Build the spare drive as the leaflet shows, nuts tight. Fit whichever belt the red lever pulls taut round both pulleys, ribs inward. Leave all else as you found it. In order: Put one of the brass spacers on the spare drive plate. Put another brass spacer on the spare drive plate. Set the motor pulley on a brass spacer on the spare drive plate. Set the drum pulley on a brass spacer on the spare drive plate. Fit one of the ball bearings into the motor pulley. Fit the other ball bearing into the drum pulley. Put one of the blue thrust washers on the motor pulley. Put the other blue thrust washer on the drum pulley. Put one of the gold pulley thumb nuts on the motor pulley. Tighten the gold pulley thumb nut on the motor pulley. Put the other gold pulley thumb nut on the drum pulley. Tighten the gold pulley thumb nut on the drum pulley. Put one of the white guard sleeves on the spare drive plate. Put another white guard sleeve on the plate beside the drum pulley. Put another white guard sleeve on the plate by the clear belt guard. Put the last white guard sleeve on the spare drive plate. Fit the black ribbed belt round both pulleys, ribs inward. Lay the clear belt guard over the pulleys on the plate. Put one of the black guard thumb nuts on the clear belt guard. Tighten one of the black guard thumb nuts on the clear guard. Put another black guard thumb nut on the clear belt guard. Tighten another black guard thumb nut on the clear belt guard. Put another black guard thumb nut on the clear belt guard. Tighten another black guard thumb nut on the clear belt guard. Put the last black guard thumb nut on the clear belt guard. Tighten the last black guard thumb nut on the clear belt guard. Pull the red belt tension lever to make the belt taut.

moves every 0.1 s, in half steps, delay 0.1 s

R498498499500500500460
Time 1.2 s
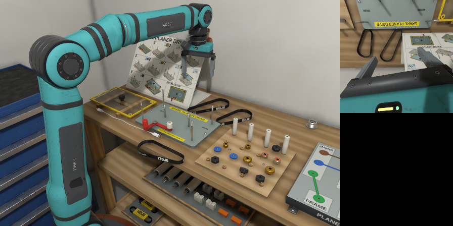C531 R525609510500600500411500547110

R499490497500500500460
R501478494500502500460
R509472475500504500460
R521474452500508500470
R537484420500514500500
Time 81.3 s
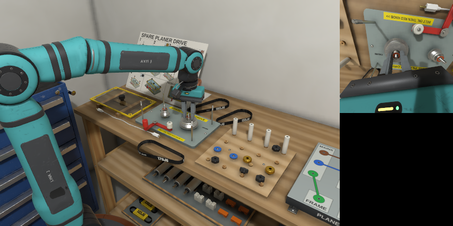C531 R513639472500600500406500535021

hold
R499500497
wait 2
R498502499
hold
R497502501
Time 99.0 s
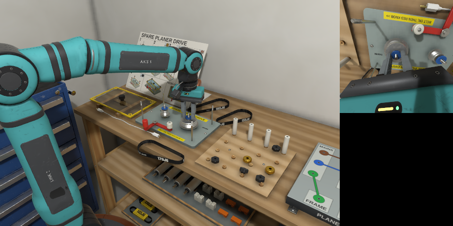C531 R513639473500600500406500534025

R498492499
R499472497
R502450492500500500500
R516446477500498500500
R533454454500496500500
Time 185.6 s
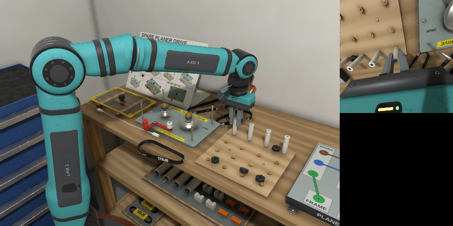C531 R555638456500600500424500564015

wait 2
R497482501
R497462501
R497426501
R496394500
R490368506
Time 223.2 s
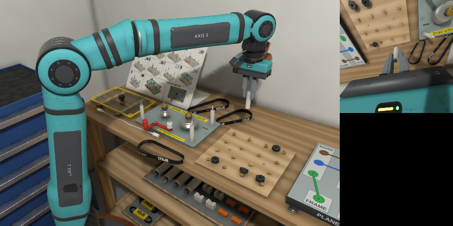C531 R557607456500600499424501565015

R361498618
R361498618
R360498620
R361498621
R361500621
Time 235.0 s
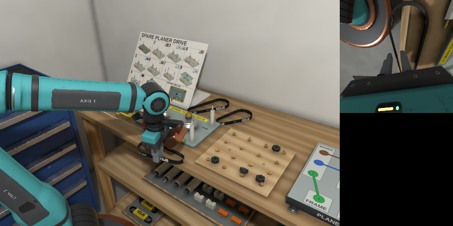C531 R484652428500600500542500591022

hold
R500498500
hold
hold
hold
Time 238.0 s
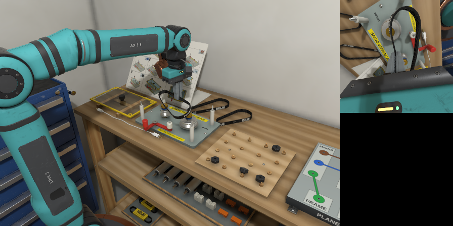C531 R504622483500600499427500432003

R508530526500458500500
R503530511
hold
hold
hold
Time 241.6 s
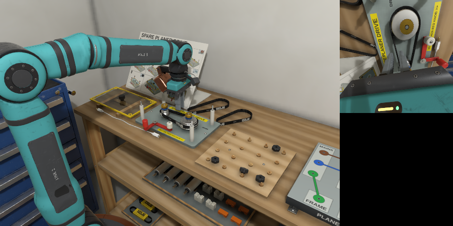C531 R504632489500600500443500418016

R421438549500556500500
R400470562500572500500
R387488571500582500500
R381494575502586501500
R377498577502588501500
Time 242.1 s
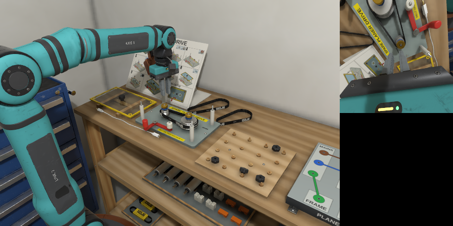C531 R486625500500600499413500451016

R376498576502588501500
R376500576502588501500
R376500576502588501500
R377500577502588501500
R376500579502590501500
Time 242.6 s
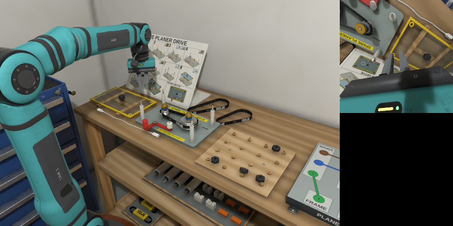C531 R463625515500600500400500508016

R379500578502588501500
R385500572502584501500
R396502565502574501500
R421516549502556501500
R446530534500538500500
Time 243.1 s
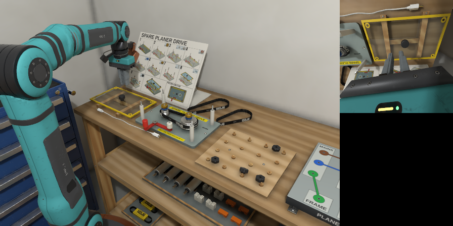C531 R441625529501600500418501558016

R472544516
R487548506
R496538500502504501500
hold
hold
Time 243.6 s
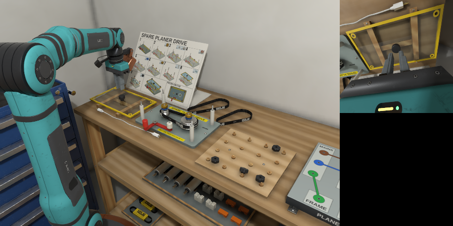C531 R438633531501600500424501565016

R501500498
hold
hold
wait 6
R499508497500500500536
R499520497
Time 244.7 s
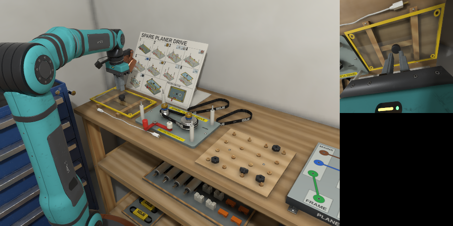C531 R438634531500600500424500565016

R500538496
R500550496
R500548496
R499540497500498500500
R499524497
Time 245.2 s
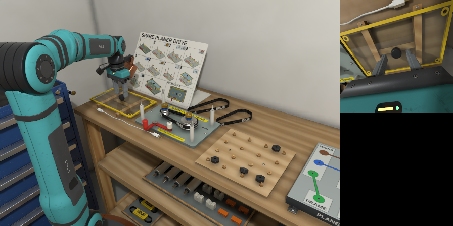C531 R438641531500600500424500565052

hold
R501502498500500500500
hold
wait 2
R499496497500500500460
R499496497500500500460
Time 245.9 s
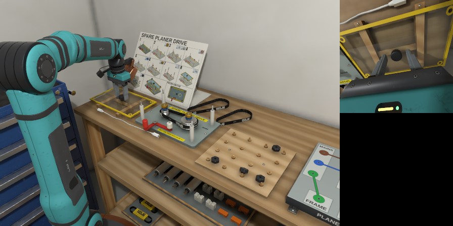C531 R438644531500600500424500564051

R499498497500500500460
R499498497500500500490
R499498497500500500490
R499498497500500500490
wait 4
R500482500
R501462498
R501422498
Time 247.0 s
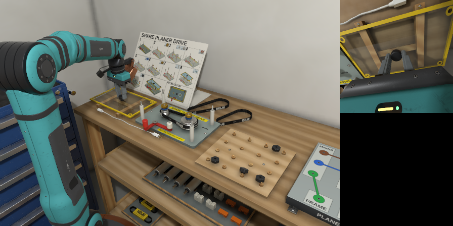C531 R438643531500600499424501564029

R506386494
R523360481
R547358462
R580388437
R606424416
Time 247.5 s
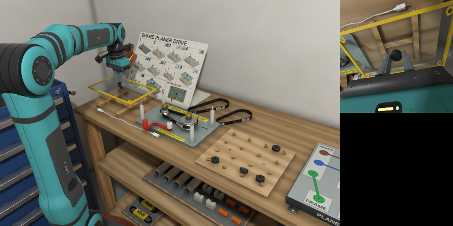C531 R442622528500600500424500564029

R623460402
R631480396
R633492392
R636496391
R636498391
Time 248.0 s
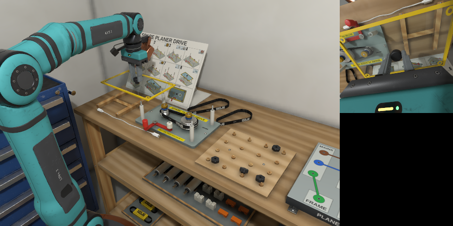C531 R463615512500600500424500564029

R635498393
R632498394
R628498398
R609500410
R587506428
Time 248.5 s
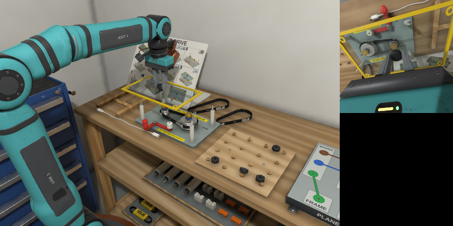C531 R489615492500600500423500564029

R557518452
R531528474
R513526489
hold
hold
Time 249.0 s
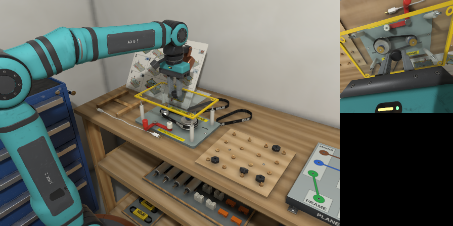C531 R501618482500600500424500564029

hold
hold
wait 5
R498504499
R497512501
R497518501
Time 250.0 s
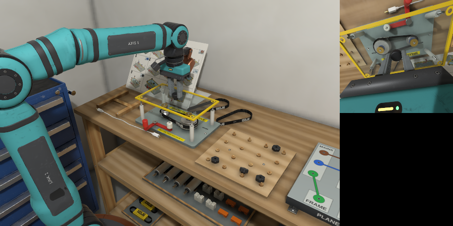C531 R501620482500600500424500564029

R497518501
R497514498
R497510498
R497506498
hold
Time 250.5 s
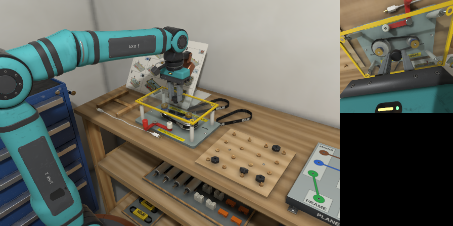C531 R501624482500600500424500564029

hold
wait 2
R498502499
R498508499
R498516499
R500516500
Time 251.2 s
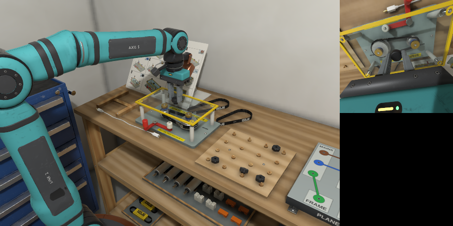C531 R501625482500600500424500564029

R500512500
R500506500
R498502499
R497500498
hold
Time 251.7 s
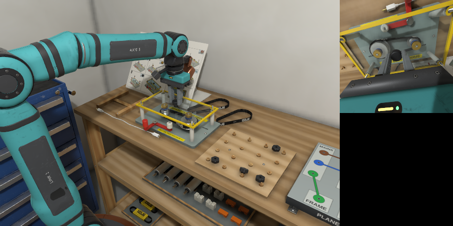C531 R501628483500600500424500564029

R498498496
hold
hold
R500496500
hold
R500498500
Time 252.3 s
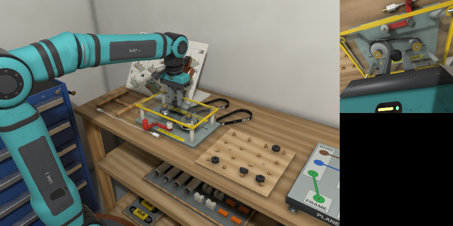C531 R501628482500600500424500564029

R498498499
hold
hold
R497496498500500500510
R497490498
R499472495500502500500
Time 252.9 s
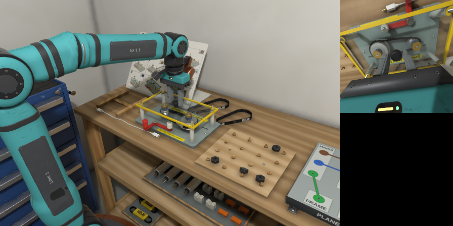C531 R501628483500600500424500564039

R504454489500508500500
R513456469500520500500
R524468447500536500500
R536484417500556500500
R546492395500570500500
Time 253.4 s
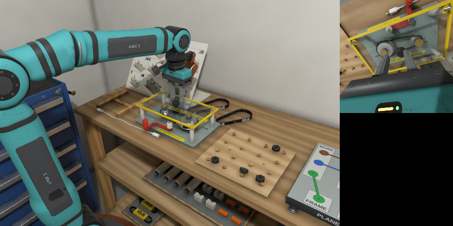C531 R504622476500600500435500576039

R555496380501580498500
R557496373501586498500
R558498372498588499500
R559498370498588499500
R560498371498588499500
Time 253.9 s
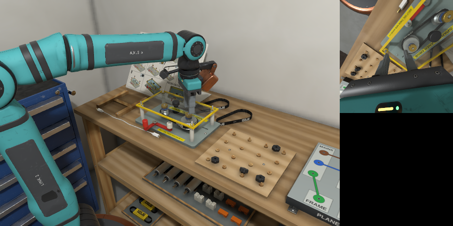C531 R515621453500600500485500599039

R559498370498586499500
R558498372498586499500
R557504373498584499500
R553522383498578499500
R544546399498568499500
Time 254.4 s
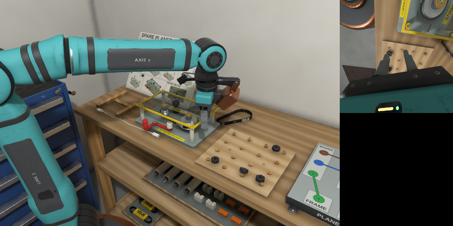C531 R526622431500600501536499593039

R533574427498550499500
R519592455498530499500
R508588477
R502574489498506499500
R499546495
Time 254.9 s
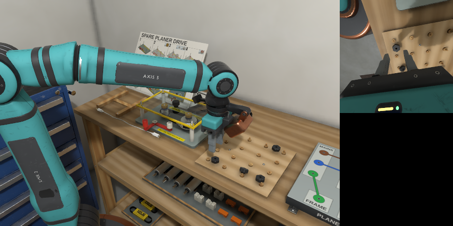C531 R531638419500600500560500580039

hold
hold
R497500501
hold
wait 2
R498514499
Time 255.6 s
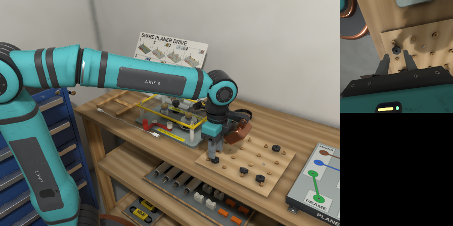C531 R531641419500600500561500580039

R498530499
R498542499
R498542499
R496530500
hold
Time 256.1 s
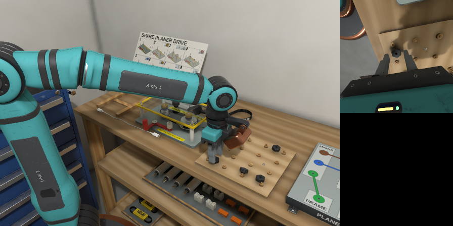C531 R531647419500600500561500580039

hold
hold
R498498499
hold
R498498499500500500461
hold
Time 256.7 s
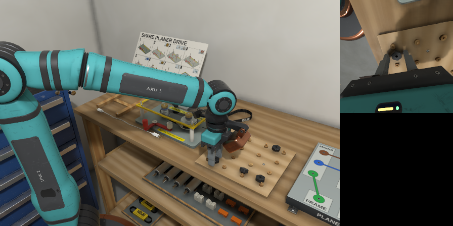C531 R531649419500600500561500580039

hold
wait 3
R498480499
R498458499
R498418499
R497382501500496500500
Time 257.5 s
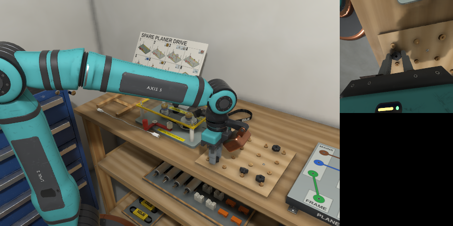C531 R531647419500600500561500580027

R498358508500484500500
R498350515500466500500
R501376531500436500500
R503410543500408500500
R503450555500386500500
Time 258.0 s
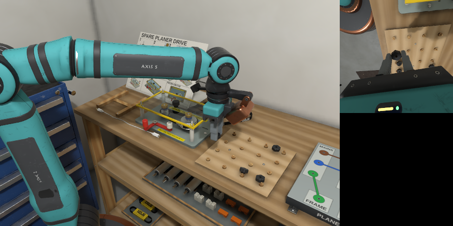C531 R532620422500600500543500590027

R503476559500376500500
R504492562502372501500
R504496562502370501500
R504498562502370501500
R502498561500370500500
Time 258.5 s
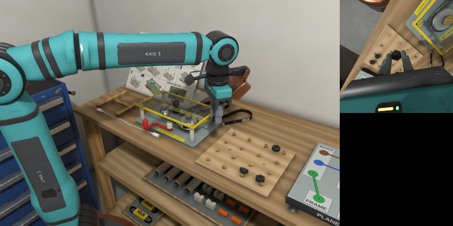C531 R533616433500600500462500593027

R502498561500370500500
R504498562500370500500
R504498562500370500500
R504498562500370500500
R504498562500370500500
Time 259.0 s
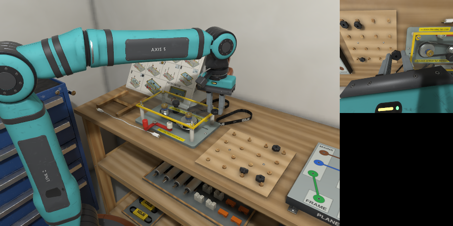C531 R534616446500600499405500530027

R504498562502368501500
R505498560502368501500
R504496562502370501500
R504496562500370500500
R504498562500370500500
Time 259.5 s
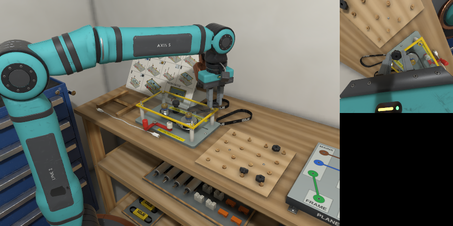C531 R535616458500600500416500446027

R504498562500370500500
R503498559500370500500
R501496558500376500500
R501500554500386500500
R503508543500410500500
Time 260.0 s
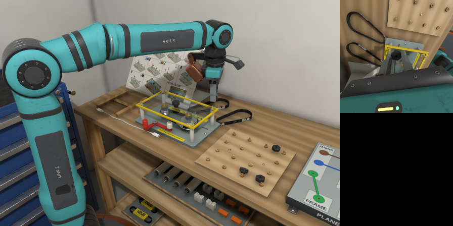C531 R536616468500600500479500402027

R501520531500434500500
R500534516500462500500
R498540508
R497532501
hold
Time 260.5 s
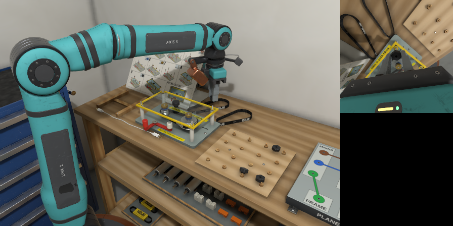C531 R536621475500600500523500403027

hold
hold
R497498501
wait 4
R496496500
hold
hold
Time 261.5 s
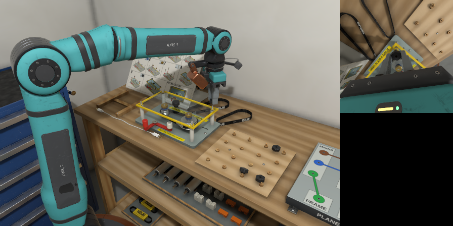C531 R536624475500600500523500403027

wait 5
R498506499
R498514499
R498518499
R497516498501498498500
hold
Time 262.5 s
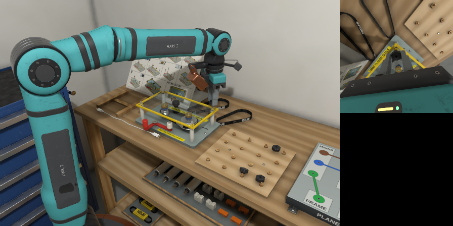C531 R536625475500600500523500403027

hold
R498500499500500500500
hold
hold
hold
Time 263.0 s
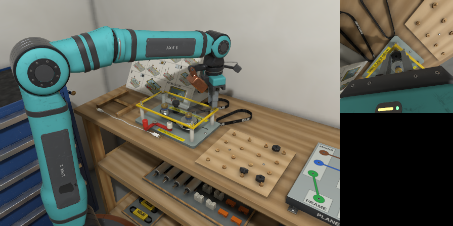C531 R536627475500600500524500403027

R496502500
R496506500
R497512501
R498512499500508500500
R498508499500546500500
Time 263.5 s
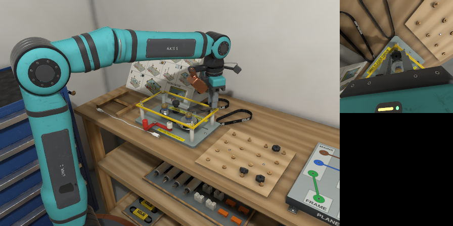C531 R536628475500600500524500403027

R498502499500590500500
R497498501500628500500
R497498501500646500500
R497498501501652498500
R497498501501654498500
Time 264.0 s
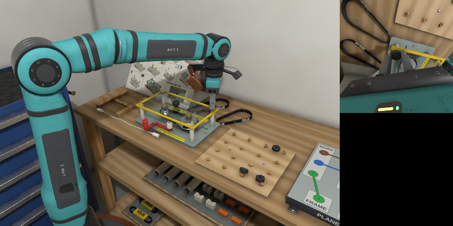C531 R536629475500600500469500405027

R498498499501654498500
R497498501500654500500
R497498501500654500500
R497498501501654498500
R497498501501654498500
